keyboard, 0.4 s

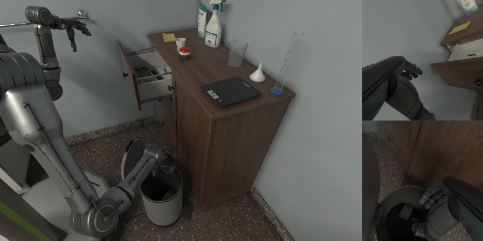R -118 911 607, -26 96 -11, 61 25 75, 47, tips 18 24 148, 26 88 150, 5 88 149, -15 88 145, -33 90 130. L -550 407 1106, 4 94 32, -34 32 -89, 114, tips 18 13 147, 25 -124 148, 5 -125 149, -15 -125 145, -33 -123 122. Camera 1357, 0 67 74, 100 0 0

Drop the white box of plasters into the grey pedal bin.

esc
